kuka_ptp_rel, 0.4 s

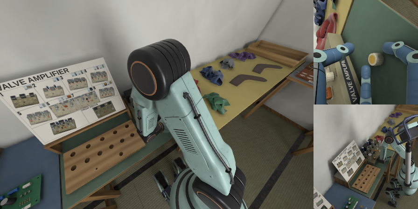R joints -18 27 141 -80 63 4, 286 -117 36, 13 -85 -50, 3 51 -86, 50, tips 0 -30 147, 31 22 148, -26 16 147. Torso joints 184. Base. Camera 44 170 629, 55 -34 -77, -52 -85 0

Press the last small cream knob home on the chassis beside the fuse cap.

PTP_REL {A1 6.77, A2 -9.49, A3 -0.77, A4 7.75, A5 -12.73, A6 -10.14}
GRIP(44.6)
SET_index({index_x -2.3, index_y -4.2, index_z -1.0})
